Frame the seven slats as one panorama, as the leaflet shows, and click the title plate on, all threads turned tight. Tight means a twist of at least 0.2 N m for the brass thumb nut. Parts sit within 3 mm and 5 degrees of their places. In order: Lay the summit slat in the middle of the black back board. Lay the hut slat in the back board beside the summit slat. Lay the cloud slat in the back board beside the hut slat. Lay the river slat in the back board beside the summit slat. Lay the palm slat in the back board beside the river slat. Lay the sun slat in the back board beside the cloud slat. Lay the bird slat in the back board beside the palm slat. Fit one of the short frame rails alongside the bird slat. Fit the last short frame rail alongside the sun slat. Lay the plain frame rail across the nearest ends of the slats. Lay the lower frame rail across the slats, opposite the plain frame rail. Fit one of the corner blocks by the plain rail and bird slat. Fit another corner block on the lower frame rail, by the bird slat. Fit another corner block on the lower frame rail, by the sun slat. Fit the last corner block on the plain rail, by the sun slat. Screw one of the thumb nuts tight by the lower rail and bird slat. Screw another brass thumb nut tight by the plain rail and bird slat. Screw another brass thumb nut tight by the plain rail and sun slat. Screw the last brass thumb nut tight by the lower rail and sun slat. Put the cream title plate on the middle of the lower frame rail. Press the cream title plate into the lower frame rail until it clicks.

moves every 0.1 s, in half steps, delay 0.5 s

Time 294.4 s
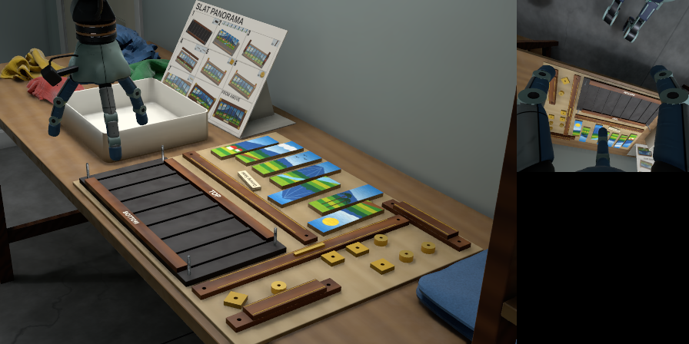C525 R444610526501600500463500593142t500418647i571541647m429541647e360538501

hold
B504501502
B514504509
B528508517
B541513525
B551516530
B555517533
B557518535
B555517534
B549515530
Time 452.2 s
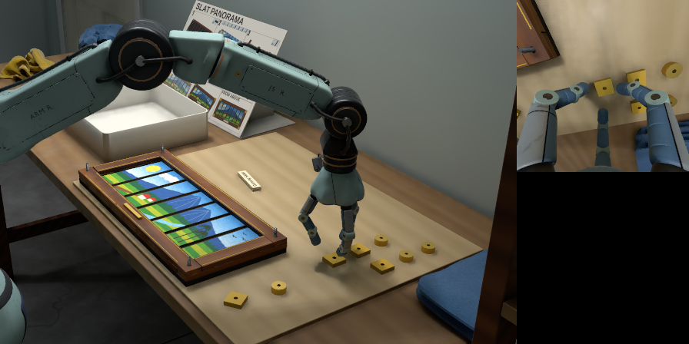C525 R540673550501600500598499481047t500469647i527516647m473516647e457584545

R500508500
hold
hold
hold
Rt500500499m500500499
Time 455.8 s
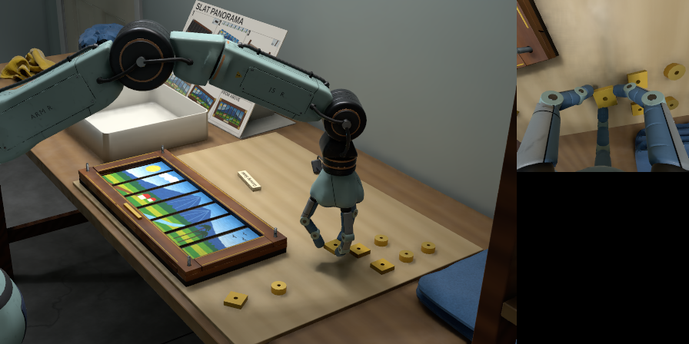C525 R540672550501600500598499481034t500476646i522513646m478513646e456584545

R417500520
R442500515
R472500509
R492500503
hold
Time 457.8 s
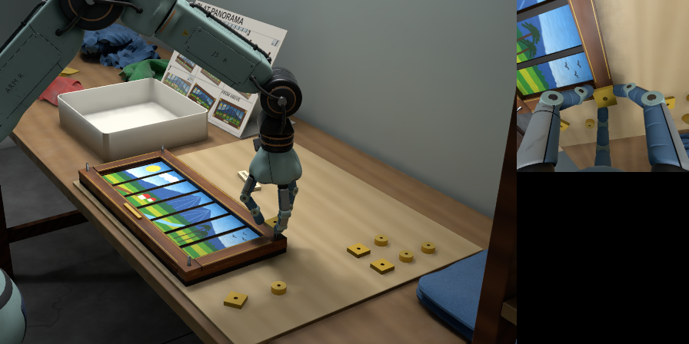C525 R512667559500600501598500481034t500476646i522513646m478513647e437562550

R501508498
R502510501
R500510500
R500510500
R500510500
R500510500
R500510500
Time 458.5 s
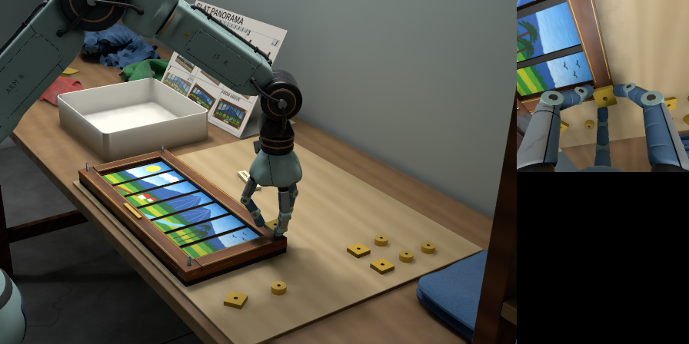C525 R513669559500600501598500481034t500476647i522513646m478513647e438562550

R500510500
hold
R500502500
hold
hold
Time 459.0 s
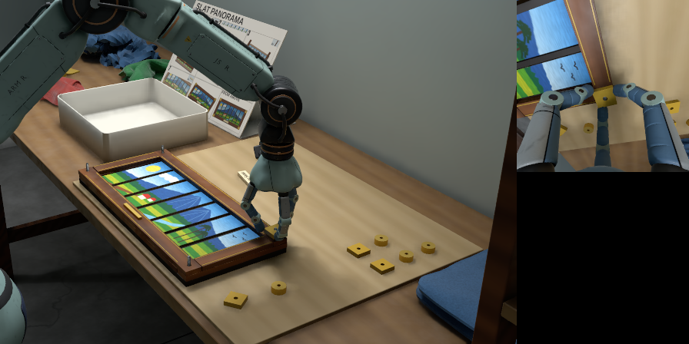C525 R513671559500600501598500481034t500476647i522513646m478513647e439563550

Rt500504499i497497499m504497499
Rt500501500i499500500m501500500
Rt500498500i502501500m498501500
Rt500496500i504502500m496502500
Rt500493499i505503499m495503499
Ri504502500
Rt500497500i502501500m498501500
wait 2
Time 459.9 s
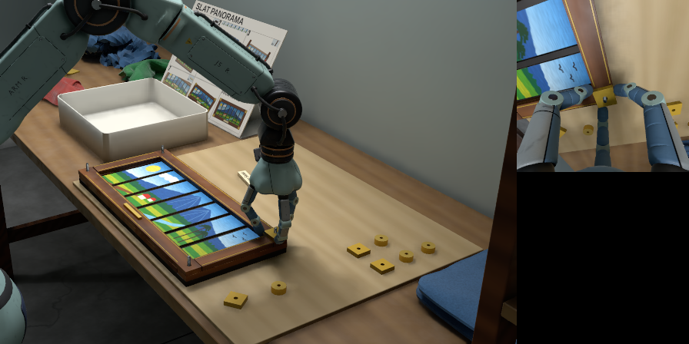C525 R513672559500600501598500481037t500474647i523514647m476514647e439564550

hold
hold
R500468500
R500440500
R498452499
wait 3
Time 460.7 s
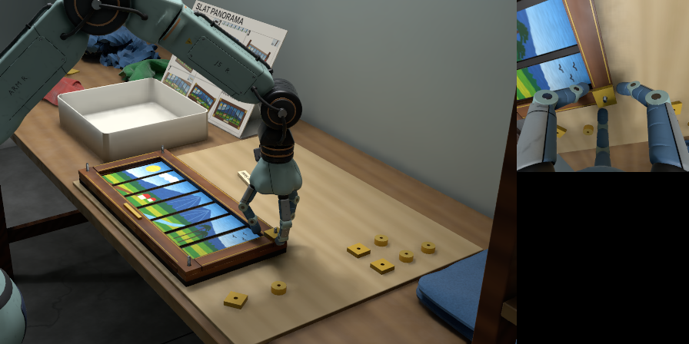C525 R513672559500600501598500481047t500468647i527516646m472516647e439564550

R499500502 B501500500
B510500500
B524499500
B539498500
B547497500
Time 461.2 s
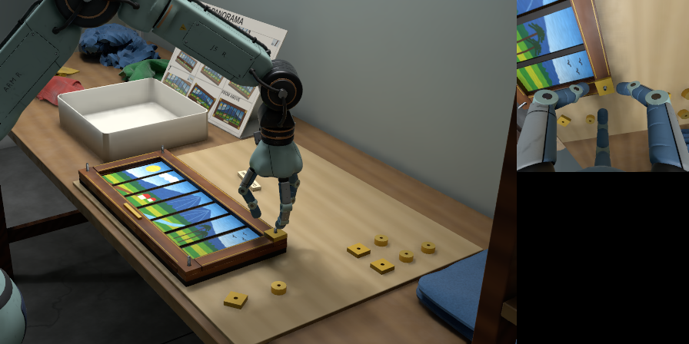C525 R513664559500600501598500481047t500468647i527516646m472516647e436561549

B545497500
B534498499
B518499499
hold
hold
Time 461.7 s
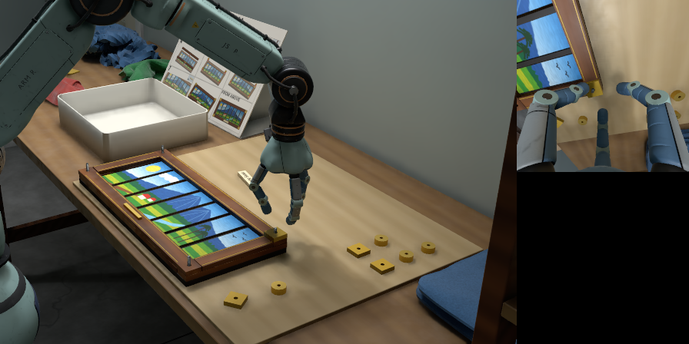C525 R520664563500600501598500481047t500468647i527516646m472516647e444561554

hold
hold
hold
hold
R513506491
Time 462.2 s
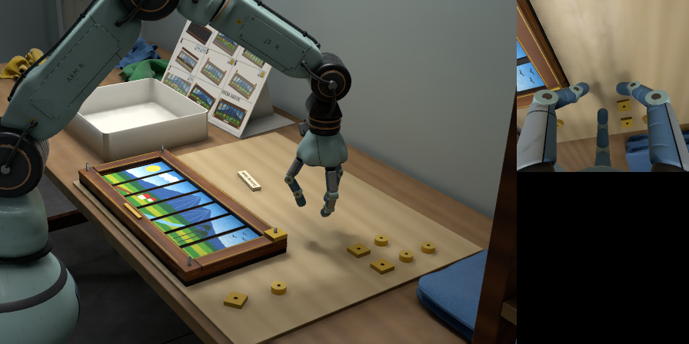C525 R534664571500600501598501481047t500468647i527516646m472516647e457561562

R528514482
R544522472
R556524467498500499500
R559526464
R558528466
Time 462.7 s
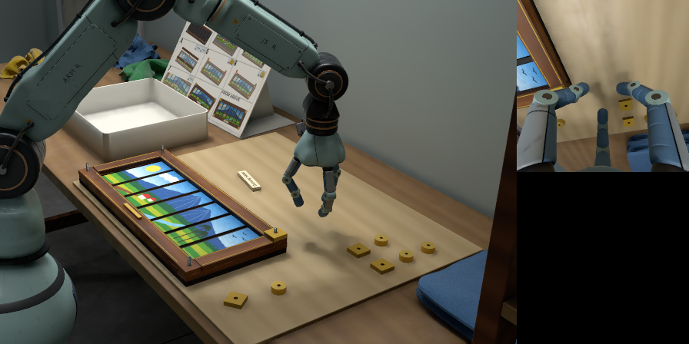C525 R533664571500600501598500481047t500468647i527516646m472516647e457561561

R547522471499500497500
R532516480
R516506490
hold
R500500500
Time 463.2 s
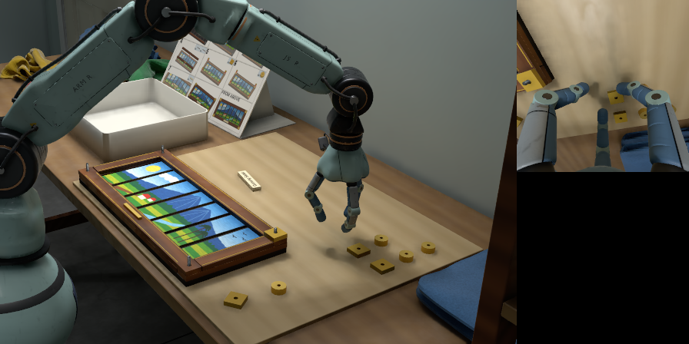C525 R545669563500600500598500481047t500468647i527516646m472516647e467570559

hold
hold
R500514500
R499528497
R499534497
R500532500
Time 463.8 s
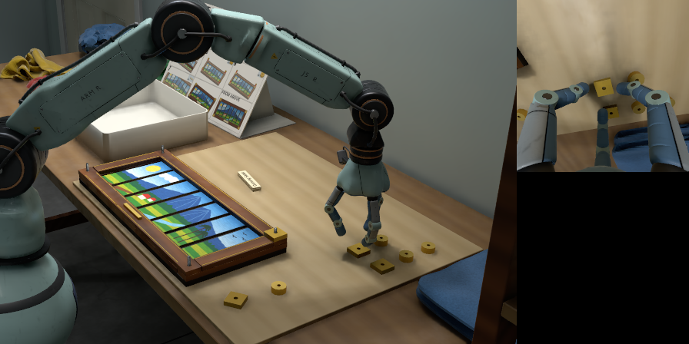C525 R553673559501600500598499481047t500468647i527516646m472516647e472576557

R500526500
R500516500
R500508500
hold
hold
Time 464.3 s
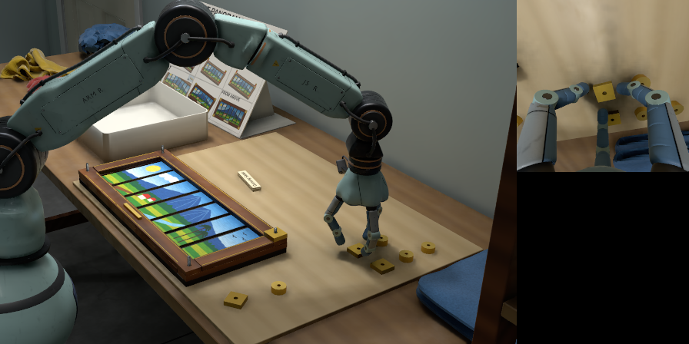C525 R553678558501600500598499481047t500468647i527516646m472516647e473578556

Ri500501500m500501500
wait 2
Rt500505500i496498500m504498500
hold
Rt500505500
Rt500505500i496498500m504498500
Rt500505500i496498500m504498500
Rt500506500m504498500
Rt500503500i499499500m504497500
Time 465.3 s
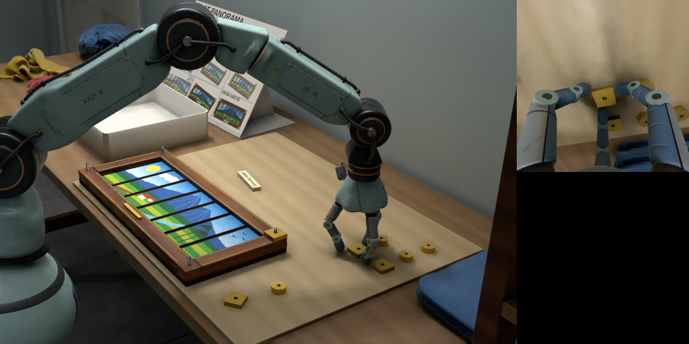C525 R553681558501600500598499481047t500469647i527516646m472516647e474580557

Rt500504499i497498499m504498499
Rt500507497i492495497m508495497
Ri491495496m508495496
Rt500508497m509495496
hold
Ri492495497
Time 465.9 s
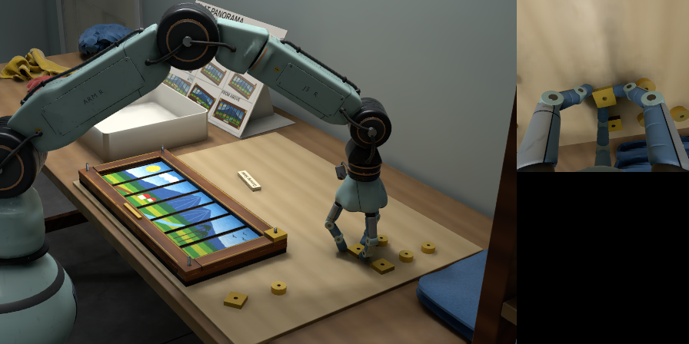C525 R553681558500600500598500481035t500475647i522513646m478513647e474580557

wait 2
R502500501
R502496501
R500488500
R500478500
R500460500
R500440500
R495420497500502500500
R485412495500506500500
R458434487500518500500
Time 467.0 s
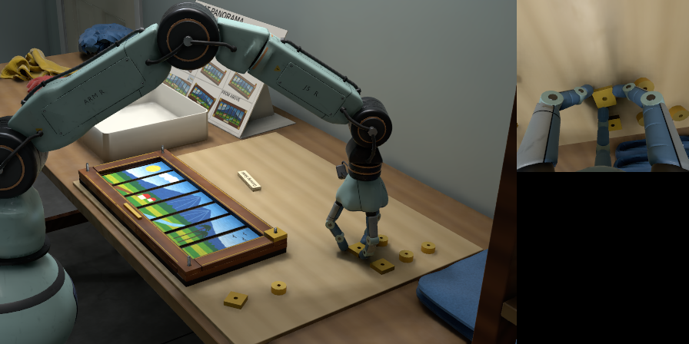C525 R553680559501600500598499481034t500475647i521512646m479513646e474579557

R429464477500532500500m508494497
R404486470500548500500
R388496465499562502500
R380500463501570503500
R380500463502576501500
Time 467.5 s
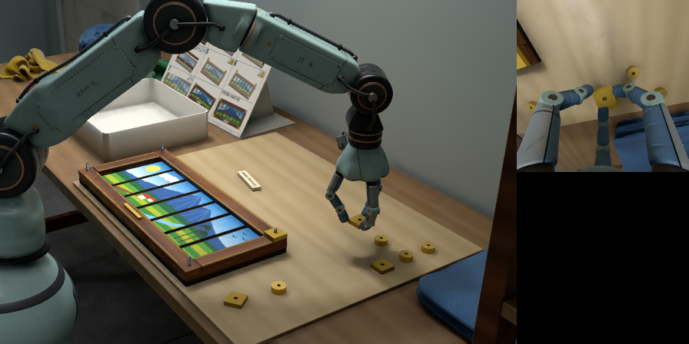C525 R551663558501600500598499479034t500475647i521512646m479513646e468571556

R381500461500580500500
R379500460499580502500
R380502463501576503500
R382502464501574503500
R387500464499566502500
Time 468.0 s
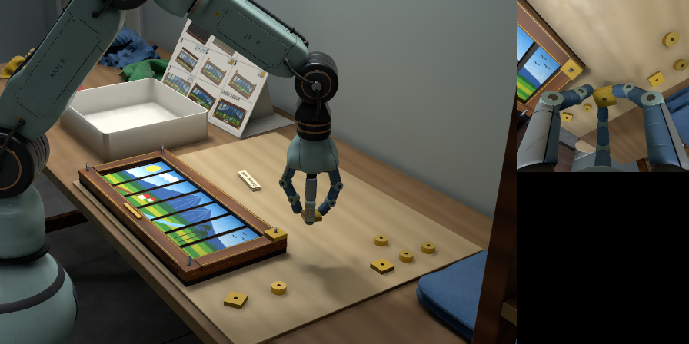C525 R525658550501600500577499436034t500475647i521512646m478513646e448553554

R397500469499554502500
R419500475499540502500
R442500481499526502500
R471500491
hold
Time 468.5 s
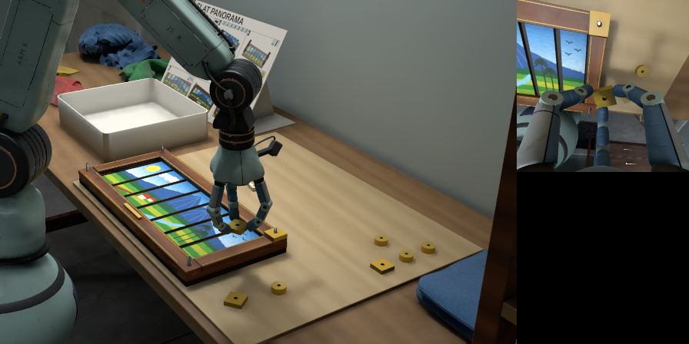C525 R493658539502600500515500401034t500475647i521512646m478513646e425542554

hold
hold
R500500500
hold
hold
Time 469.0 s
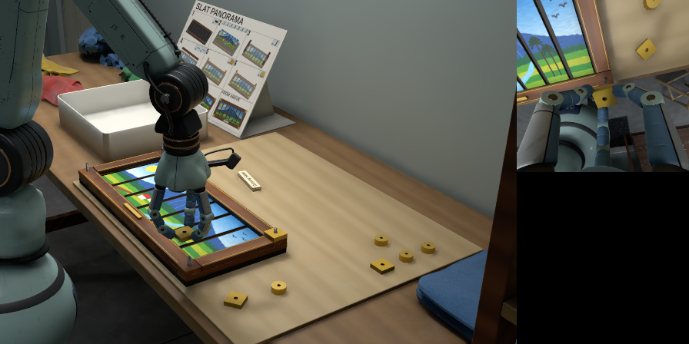C525 R474658533502600500482500402034t500475647i521512646m478513646e410539557

R507518499500502500500
R512534499
R509538500
R504532502500500500500
R499522502
R500514500
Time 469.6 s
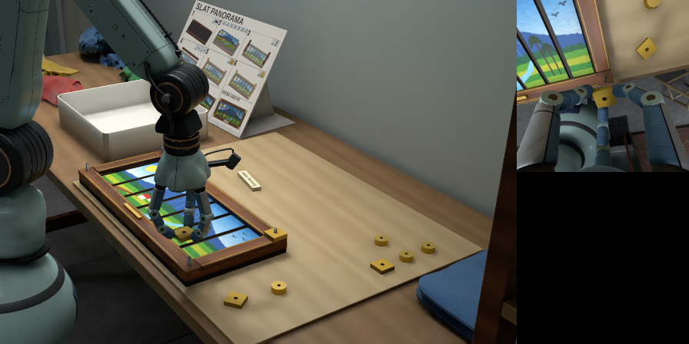C525 R474658533501600500482500402034t500475647i521512646m478513646e411539556

hold
R500502500
hold
hold
hold
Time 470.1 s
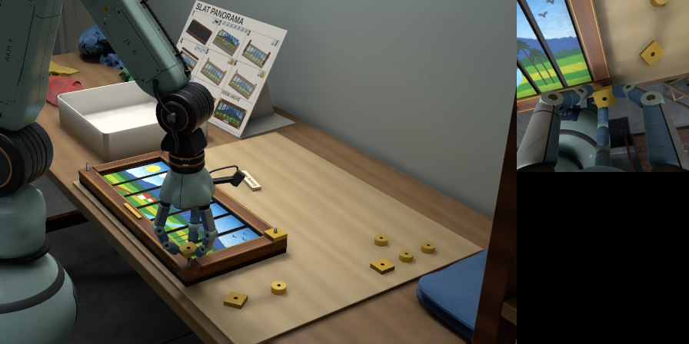C525 R475666533501600500482500402034t500475647i521512646m478513646e419540554

R500502500
R499506497
R499508497
R500510500m508493497
R500500500
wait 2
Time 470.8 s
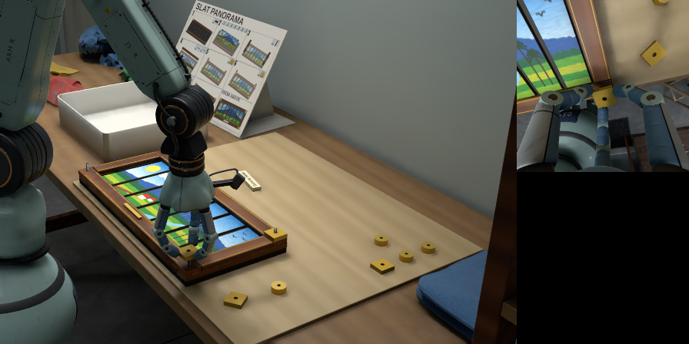C525 R475668533501600500482500402034t500475647i521512646m478513646e420540554

hold
hold
hold
hold
R500502500
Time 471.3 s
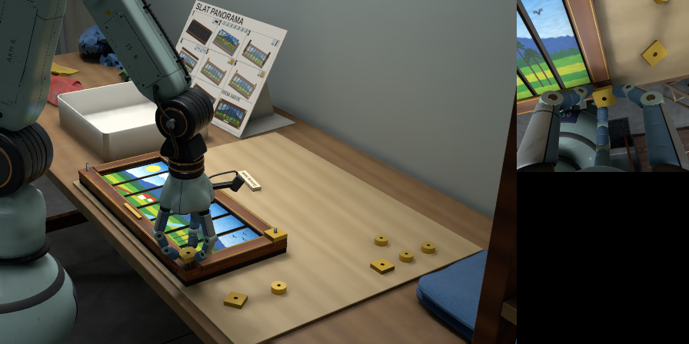C525 R475668533501600500482500402034t500475647i521512646m478512647e420541554

R500506500501500503500
R500510500
R500510500
R499510502
R499510502
R500510500
R500508500
R500506500
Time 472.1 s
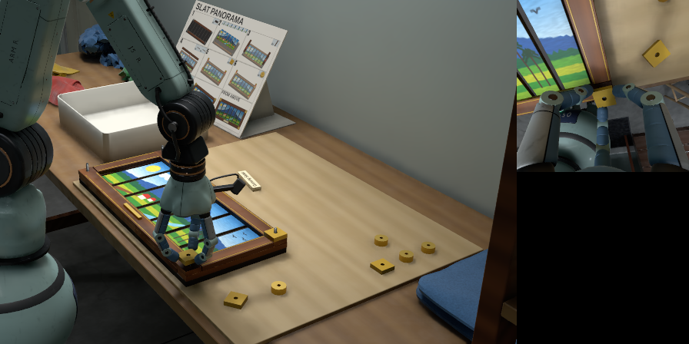C525 R475670533500600500482500402034t500475647i521512646m478512647e422541554

hold
hold
Ri493495497m508495496
Rt500504499i497497499m504497499
Rt500499500i501500500m499500500
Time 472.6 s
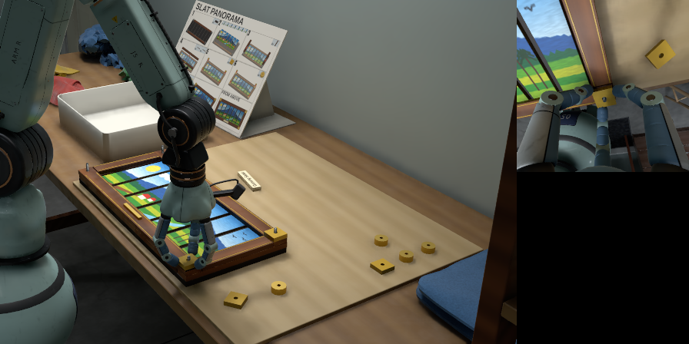C525 R475672533500600500482500402034t500475647i521512646m478512647e424542553

Rt500498500i502501500m498501500
Rt500496500i504502500m496502500
Rt500495500i505503500m495503500
hold
hold
Rm500501499
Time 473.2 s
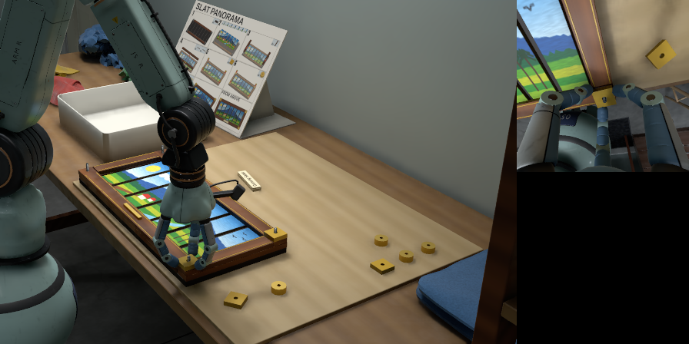C525 R475673533500600500482500402035t500474647i522512646m478513647e425542553

hold
hold
R500490500
R500478500
R504462497
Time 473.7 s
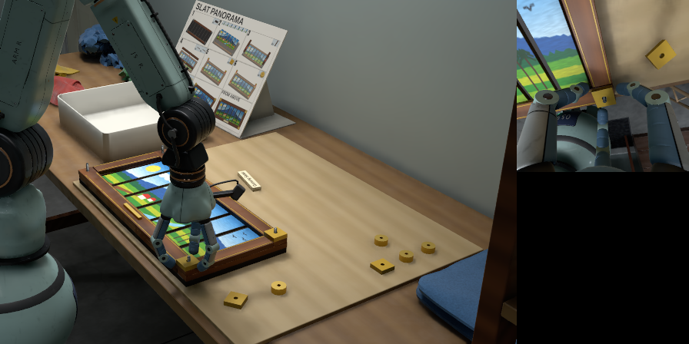C525 R475673533500600500482500402047t500468647i527516646m473516647e425542553

R511452492500494500500
R529458476500476500500
R553472459500458500500
R575488440501438498500
R582502435501426498500
R564526449501444498500
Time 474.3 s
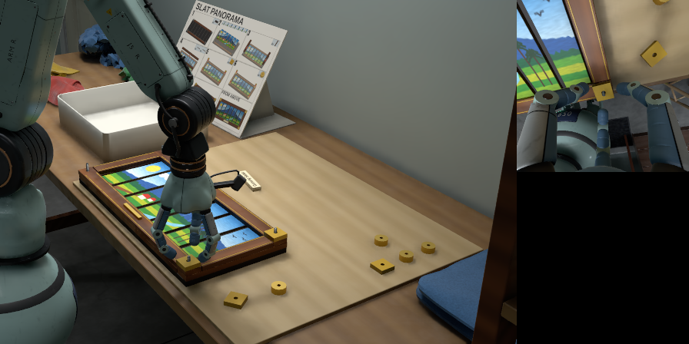C525 R476666533500600500482500402047t500468647i527516646m473516646e421541554

R540546468500468500500
R518552486
R504548497
R500528500499500497500
R500508500
